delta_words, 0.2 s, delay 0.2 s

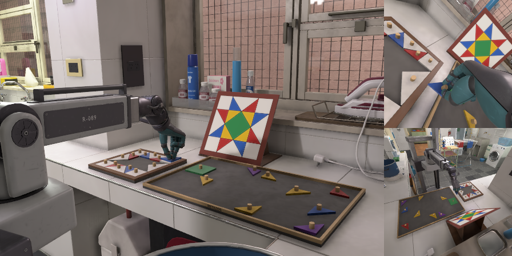R -87 367 1221, 0 100 0, 60 0 80, 5, tips 15 39 122, 24 62 122, 7 56 123, -9 30 72, -17 31 63. Base. Camera 1307, -1 21 98, 100 3 0

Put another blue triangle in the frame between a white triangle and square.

R left 85 away 56 ccw 1 close 5t500503499i500498499m500498499r500500499l501500500
